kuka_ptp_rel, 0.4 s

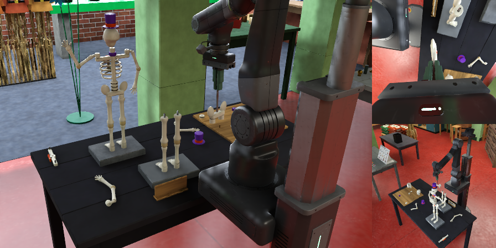R joints 3 8 109 0 68 73, 347 -79 349, -7 1 -100, 97 23 -7, 4. Torso joints 524. Base. Camera -631 731 814, 74 -51 -44, -56 -83 3

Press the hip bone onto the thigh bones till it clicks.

PTP_REL {A1 -16.69, A2 -4.08, A3 -3.52, A4 0.55, A5 5.72, A6 22.40}
GRIP(0.0)
